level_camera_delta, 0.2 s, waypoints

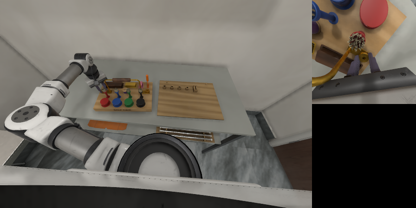R -364 537 481, 1 100 0, -71 1 -70, 26. Base. Head 4 56. Camera 598, 0 83 56, 100 0 0

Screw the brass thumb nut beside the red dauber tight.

R500500499500495500515 B500500500
